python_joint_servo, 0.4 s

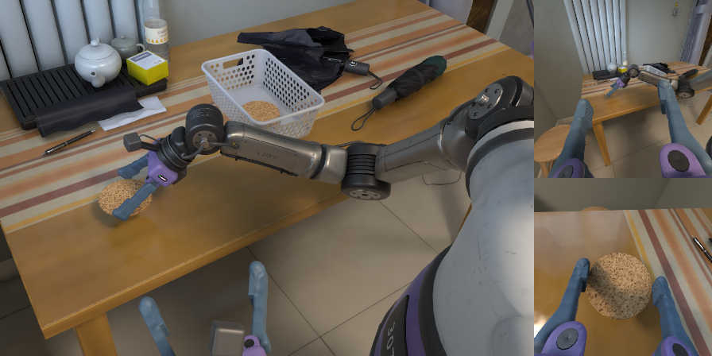R joints 29 27 -17 90 -144 63 -3, 655 -282 816, 70 24 -67, 32 -95 0, 97. L joints 14 19 -7 143 -111 66 -1, 384 72 1059, 43 -90 -7, -87 -43 22, 100. Torso joints 170. Camera 278 376 1506, 12 -74 -67, -98 -20 5
right.servo_j([0.510, 0.474, -0.293, 1.574, -2.509, 1.096, -0.051])
right.gripper.move(0.097)
left.servo_j([0.252, 0.326, -0.130, 2.487, -1.941, 1.149, -0.021])
left.gripper.move(0.100)
torso.move(0.170)

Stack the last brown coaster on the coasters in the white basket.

right.servo_j([0.425, 0.601, -0.145, 1.738, -2.504, 1.212, 0.072])
right.gripper.move(0.087)
left.servo_j([0.253, 0.326, -0.130, 2.488, -1.942, 1.150, -0.019])
